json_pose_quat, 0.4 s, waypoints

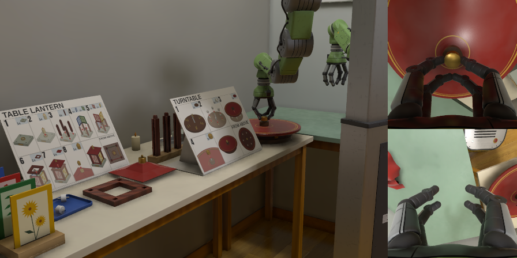R 390 -358 247, 0 0 -100, 0 100 0, 50, tips 18 -33 146, 18 33 146, -18 33 146, -18 -33 146. L 514 -16 102, 0 0 -100, 44 90 0, 25, tips 19 20 146, 18 -20 146, -18 -5 141, -18 6 141. Base. Camera -1042 1330 514, 83 -51 -22, -53 -85 -2
{"right": {"position": [0.390, -0.358, 0.247], "rotation": [0.001, 0.000, -1.000, -0.001], "gripper": 0.050, "thumb": [0.018, -0.033, 0.146], "index": [0.018, 0.033, 0.146], "middle": [-0.018, 0.033, 0.146], "ring": [-0.018, -0.033, 0.146]}, "left": {"position": [0.514, -0.016, 0.102], "rotation": [0.001, -0.226, -0.974, 0.001], "gripper": 0.025, "thumb": [0.019, 0.020, 0.146], "index": [0.018, -0.020, 0.146], "middle": [-0.018, -0.005, 0.141], "ring": [-0.018, 0.006, 0.141]}, "base": [0.000, 0.000, 0.000]}

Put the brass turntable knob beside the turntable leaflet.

{"right": {"thumb": [0.018, -0.033, 0.147]}, "left": {"position": [0.513, 0.000, 0.102], "rotation": [0.001, 0.225, -0.974, 0.001], "gripper": 0.010, "thumb": [0.019, 0.001, 0.139], "index": [0.018, 0.007, 0.135], "middle": [-0.018, 0.005, 0.135], "ring": [-0.018, -0.005, 0.136]}}
